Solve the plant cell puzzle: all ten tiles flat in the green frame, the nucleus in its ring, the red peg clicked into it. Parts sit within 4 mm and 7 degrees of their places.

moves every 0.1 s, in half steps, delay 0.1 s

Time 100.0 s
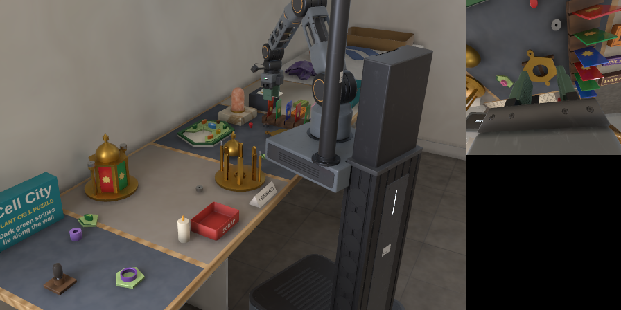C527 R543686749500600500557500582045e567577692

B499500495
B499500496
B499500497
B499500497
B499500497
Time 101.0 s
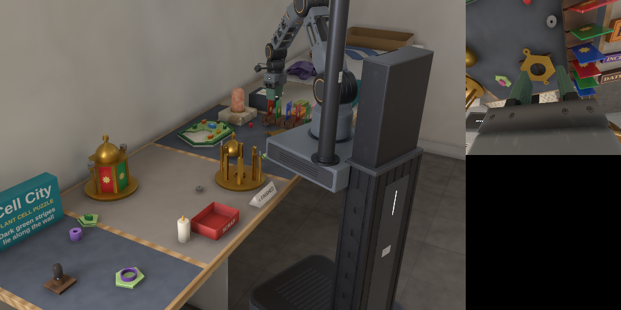C527 R546686750500600500559500581045e569577692

B495500480
R502500501 B493500469
B490500459
B488501451
R502500501 B486501443
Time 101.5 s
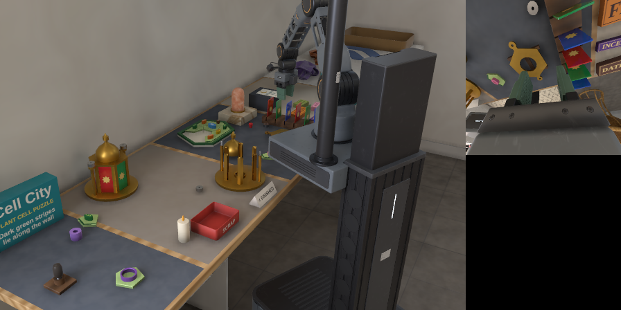C527 R560686751500600500567500574045e576577692

R503500500 B485501437
B484501431
B482501426
B481501422
B480502420
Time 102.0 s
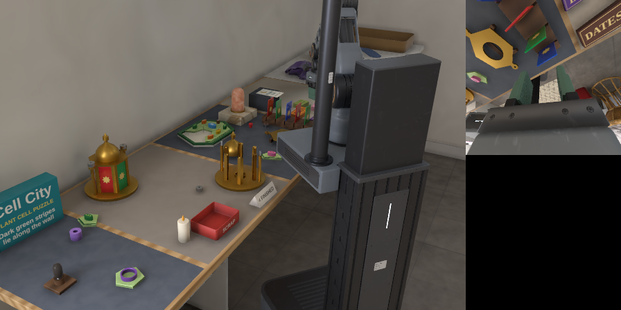C527 R595686749500600500583500555045e594577688

B480502418
B481502419
B481502421
B481502424
B482502428
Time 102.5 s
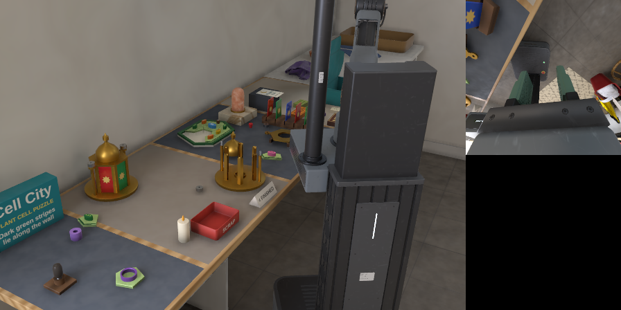C527 R635686736500600500596500528045e616577678

B484501434
B486501440
B487501446
B489501453
B491501463
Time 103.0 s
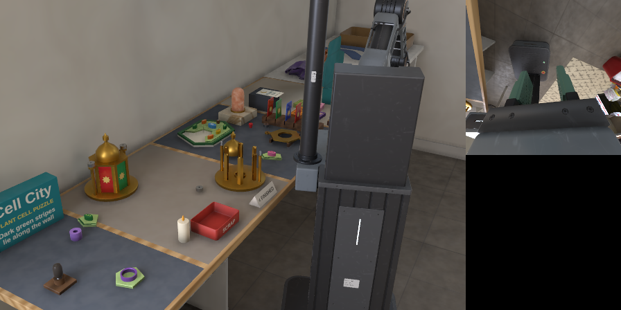C527 R661686717500600500600500505045e630577665

R499500502 B493501473
B496501482
R499500502
R497500503 B495501503
R499500502 B485500513
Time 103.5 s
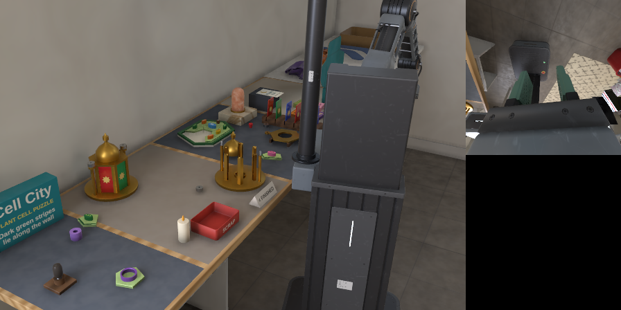C527 R668686711500600500600500498045e634577659

B474500526
R498498496 B463499539
R497500500 B454498549
B446497556
B439496561
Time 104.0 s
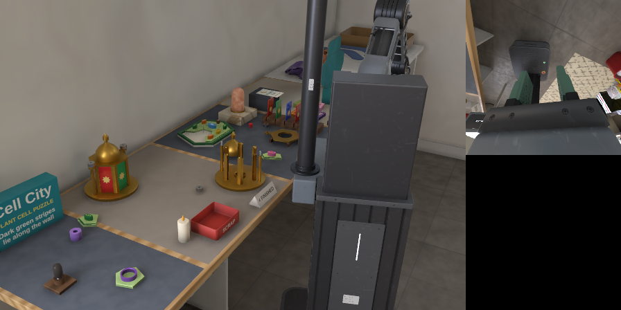C527 R652686700500600500600500509045e625578647

B435496564
B433496565
R500500500 B433495564
B435495563
B438496558
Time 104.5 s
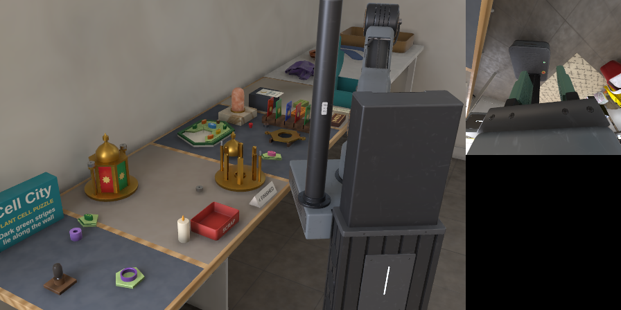C527 R622686674500600500595500532045e609577617

B444497550
B452497543
B462498535
B472498524
R503500503 B483499513
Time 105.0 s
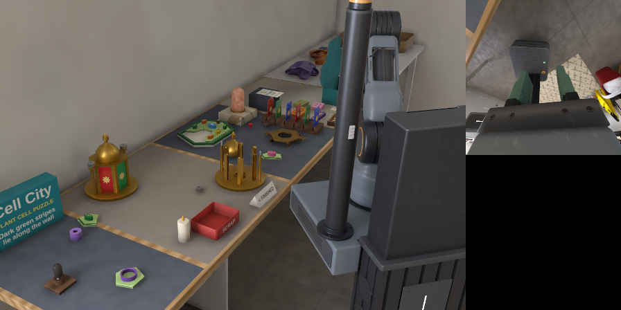C527 R605685650500600500588500547045e601577590

hold
hold
R500502503
hold
hold
